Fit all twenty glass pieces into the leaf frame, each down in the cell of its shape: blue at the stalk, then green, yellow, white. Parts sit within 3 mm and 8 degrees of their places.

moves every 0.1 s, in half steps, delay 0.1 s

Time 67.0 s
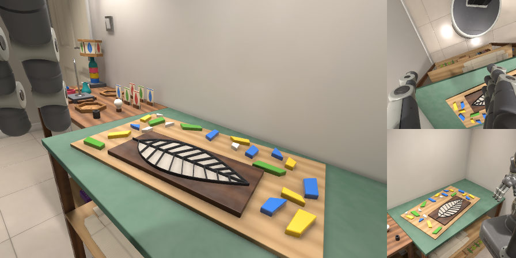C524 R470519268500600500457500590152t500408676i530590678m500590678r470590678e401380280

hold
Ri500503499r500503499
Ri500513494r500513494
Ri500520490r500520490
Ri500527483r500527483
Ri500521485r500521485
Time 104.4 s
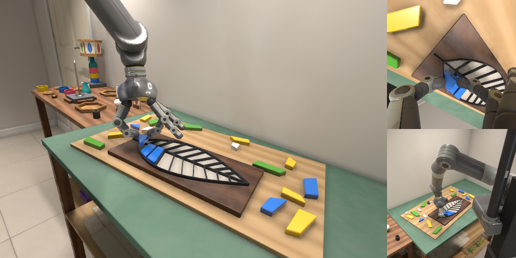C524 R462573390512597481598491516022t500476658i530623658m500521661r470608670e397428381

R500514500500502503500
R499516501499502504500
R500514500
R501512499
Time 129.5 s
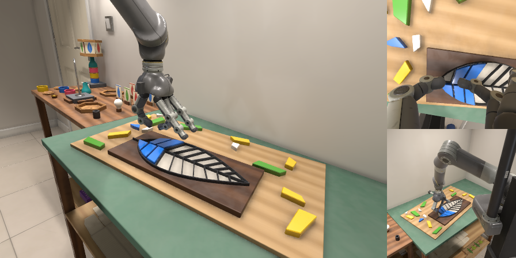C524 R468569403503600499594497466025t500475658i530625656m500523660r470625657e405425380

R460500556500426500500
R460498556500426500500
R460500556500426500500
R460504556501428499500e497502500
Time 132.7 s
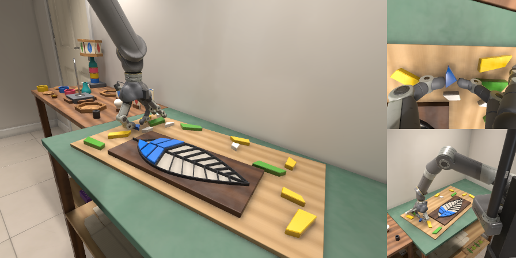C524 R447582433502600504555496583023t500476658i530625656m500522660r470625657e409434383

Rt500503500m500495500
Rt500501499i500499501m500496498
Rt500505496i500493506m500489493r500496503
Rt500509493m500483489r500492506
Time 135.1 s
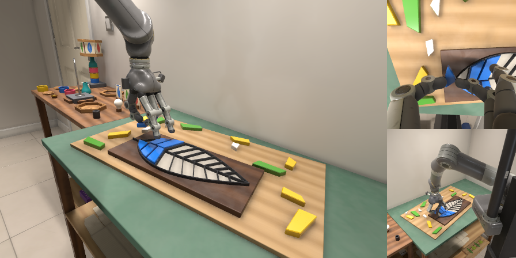C524 R461569403503600497569496427017t500478658i530595677m500518660r470594676e394429381

R519516460499568499500
R516516468499552499500
R511512480500534500500
R505508489500518500500
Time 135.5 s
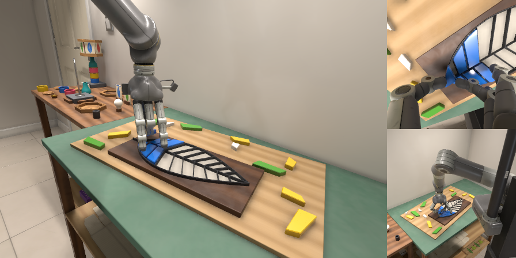C524 R464572396502600496536495407017t500478658i530595677m500518660r470594676e394434383

hold
hold
R499498499500500500500
hold
R500500500i500512494m500482490r500510495
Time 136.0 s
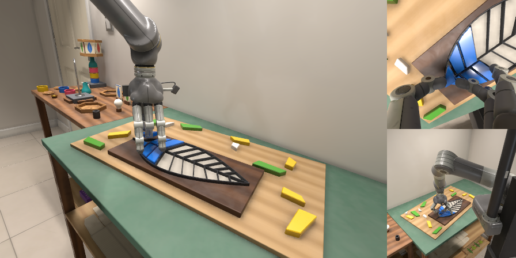C524 R465573395502600496531496405017t500478658i530595677m500518660r470594676e394435383

Rr500512494
Ri500511494r500511494
Ri500511493r500511493
Ri500511493r500511493
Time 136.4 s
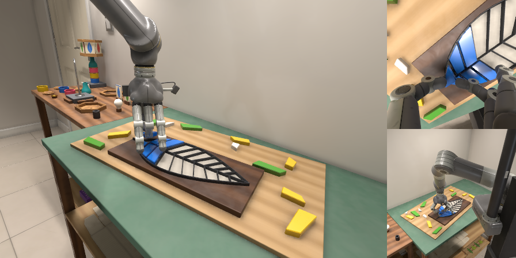C524 R465573396502600496531495405017t500478658i530606671m500518660r470604671e394435383

Ri500511492r500511493
Ri500508494r500508494
Ri500506495r500507495
hold
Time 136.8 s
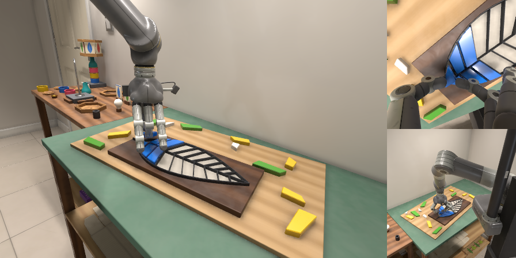C524 R465573395502600496531495405017t500478658i530619662m500518660r470617663e394435383

hold
R500504500
R500510500
R500514500500502500500
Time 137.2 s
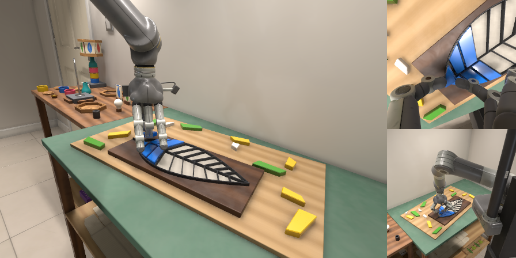C524 R465573396502600496531495405017t500478658i530622659m500518660r470622659e394436383

R500514500
R501514499
R501512499
R500508500
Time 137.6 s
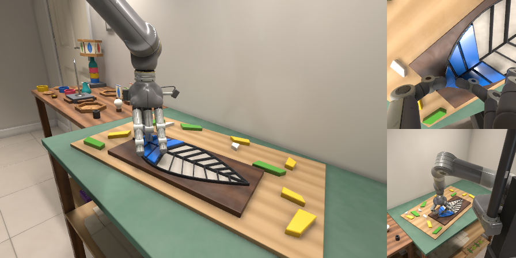C524 R465577395502600496530495405017t500478658i530622659m500518660r470622659e395438384

R499506501
R500504500
hold
hold
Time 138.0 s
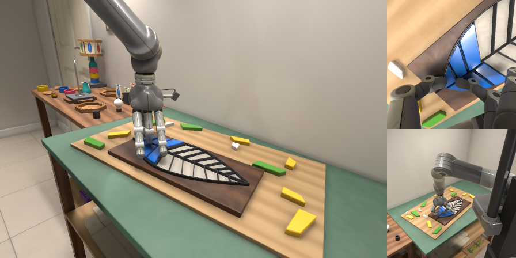C524 R465578396502600496530495405017t500478658i530622659m500518660r470622659e395439384

hold
Rt500507497i500502498m500490496r500502498
Rt500499500i500499500m500499500r500499500
Rt500498500i500500501m500501500r500499500
Rt500497500m500503500r500500501
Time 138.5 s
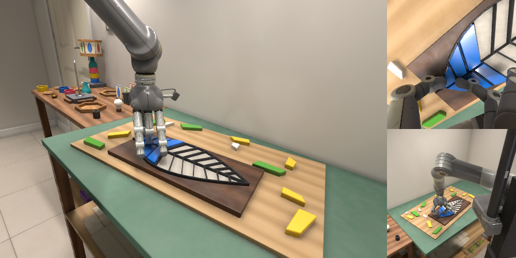C524 R465578396502600496530495405017t500477658i530622659m500518660r470621659e395438384

Rt500496500i500500501m500505500
Rt500496500i500502499m500506500r500501499
Ri500502498r500501499
Ri500502498r500502498
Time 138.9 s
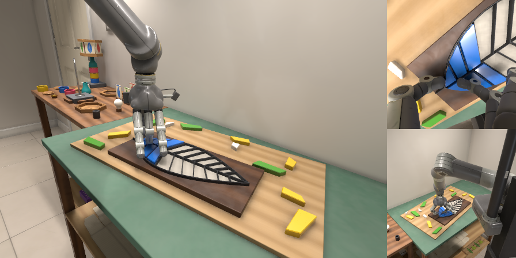C524 R465578396502600496530495405026t500474658i530623658m500523660r470622660e395438384

Rr500503497
Rr500505496
R500496500i500505496
R500488500r500504497
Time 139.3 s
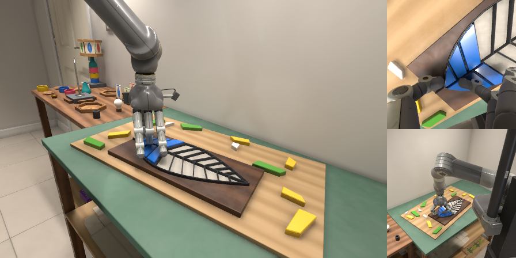C524 R465578396502600496530495405029t500472658i530621660m500525660r470623659e395438384

R504478504500502500500i500503497r500501499e494492497
R513470515500506500500e497492497
R528468535500512500500e510502501
R547470555500518503500r500502498e521516507
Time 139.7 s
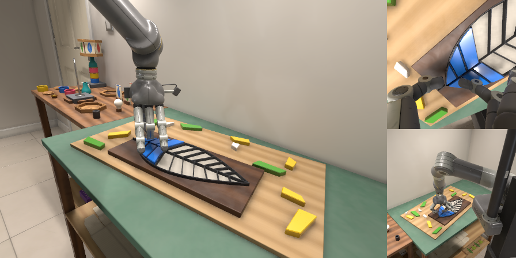C524 R467572398502600496527496404029t500472658i530625657m500525660r470623658e395437384

R563478573500524503500
R573492589500528500500
R576504594500530500500
R573508591500530500500
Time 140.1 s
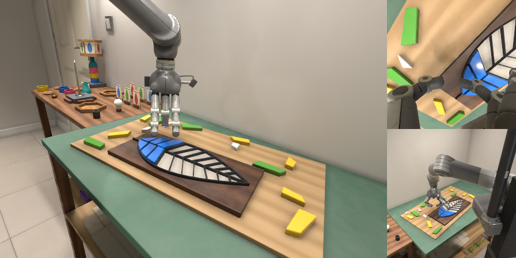C524 R479569413500600495510495401029t500472658i530625657m500525660r470623659e403444386

R570512586503528500500
R566514579504524498500
R556514566503520500500
R537512546503514500500
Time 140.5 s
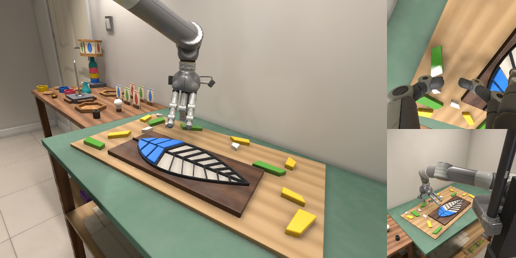C524 R496571434499600494487494401029t500472658i530625657m500525660r470623659e424463387

R519508526504508498500
R507502513
hold
hold
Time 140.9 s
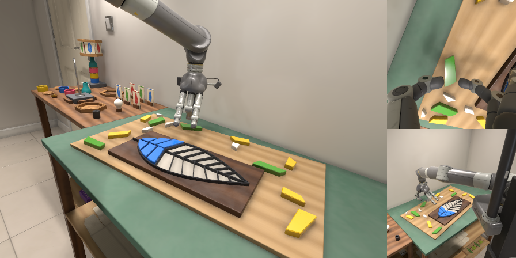C524 R500573439499600495482495402029t500472658i530625657m500525660r470623659e428467386

hold
R500500500500500500500
hold
hold
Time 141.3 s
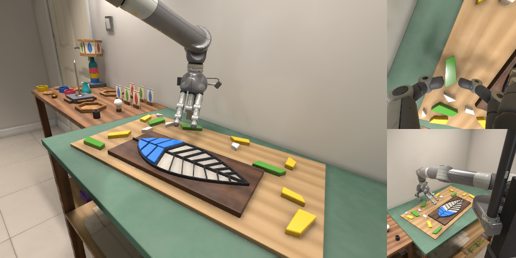C524 R500573439499600496482496402029t500472658i530625657m500525660r470623659e428467386

hold
hold
R501506499
R501514499
R501520499
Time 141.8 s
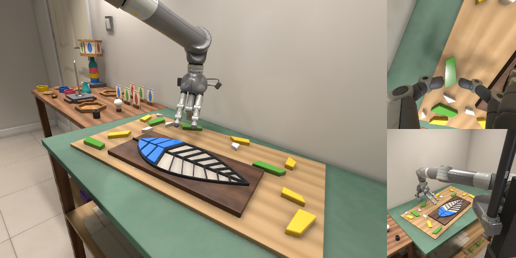C524 R500574439499600496482495402029t500472658i530625657m500525660r470623659e429467386

R503524500
R501528499
R501528499
R500520500
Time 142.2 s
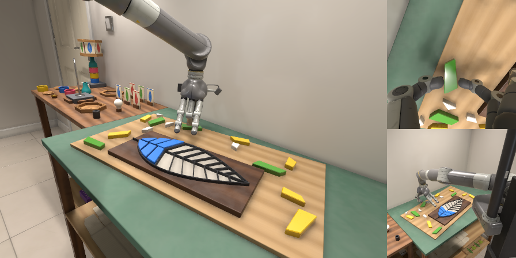C524 R500580439499600495482495402029t500472658i530625657m500525660r470623659e430471385

R500514500
R500506500501502499500
R500502500
R499498499500500500500
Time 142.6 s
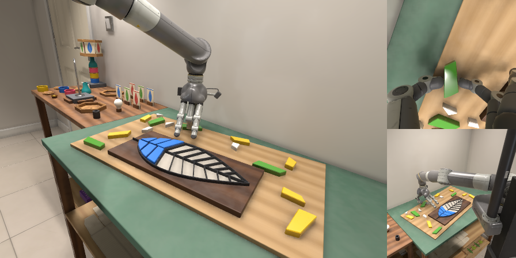C524 R500582439499600496481496402029t500472658i530625657m500525660r470623659e431473385

Re499506501
R500500500
hold
Rt500505500m500495500r500502498
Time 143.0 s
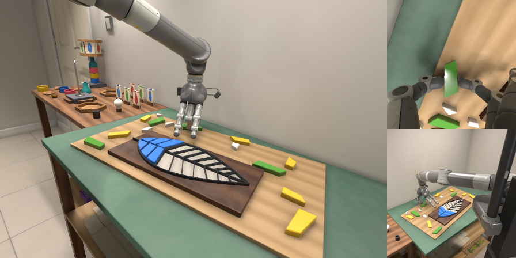C524 R500582439499600496481496402029t500472658i530625657m500525660r470623659e430474385

hold
Rt500505500m500495500
Rt500501499m500497498
Rt500505496i500495505m500489494r500499500
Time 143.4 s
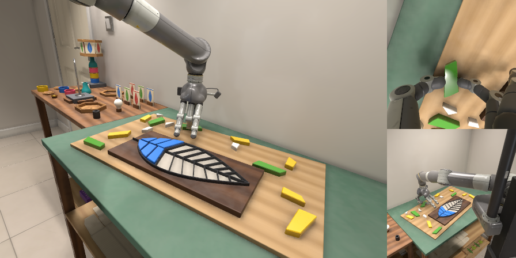C524 R500582439499600496481496402024t500475659i530625657m500522661r470622659e430474385

Rt500509494i500493506m500482490r500496503
R500498500t500511493i500493506m500480489r500493506
R500490500t500512494i500492506r500494504
R500482500i500492506m500480489r500495503
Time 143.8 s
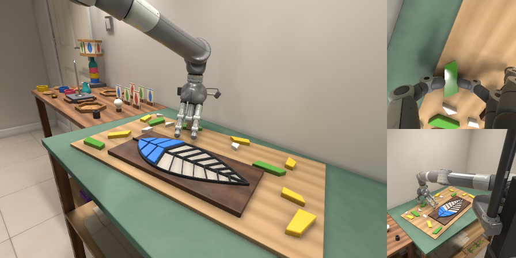C524 R500582439499600496481496402023t500475658i530617663m500521660r470613667e430473385

R500472500i500492506r500496503
R500462500500498500500t500513493i500492505r500492505
R498458496500492500500i500492505r500493504
R498458490500480500500i500493504r500497502
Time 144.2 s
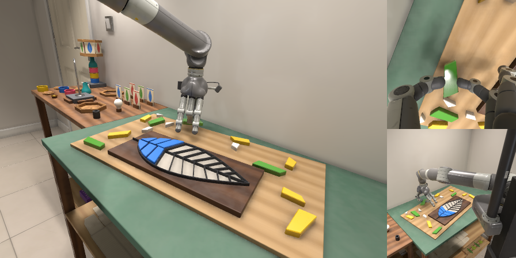C524 R500575439499600496482496402023t500475659i530608670m500521660r470606671e429469385

R497466480500462500500i500493504r500497502
R495474473499444501500
R492482468499430501500i500495502r500499500e480456501
R493486463500422500500e483454500
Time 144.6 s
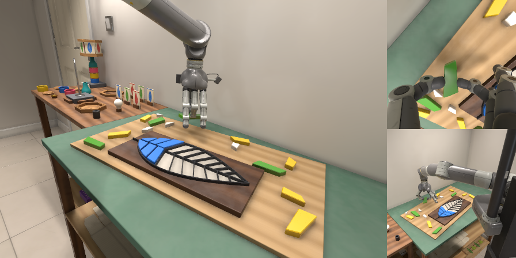C524 R499568433501600496524496403023t500475659i530599674m500521660r470602674e424457386

R495492462499420499500i500497501r500499500
R493498461499418499500i500496501r500497502
R492500462500418500500i500497501r500495502
R492498462499418501500
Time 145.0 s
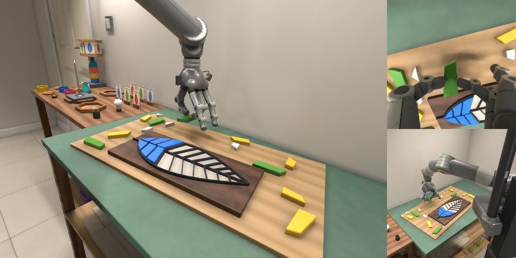C524 R498568426503600497572496430023t500475659i530595676m500521660r470601674e422448386

R495498462499418501500
R496498460500418500500r500497501e517452483
R493498461500418500500
R493498461499418499500
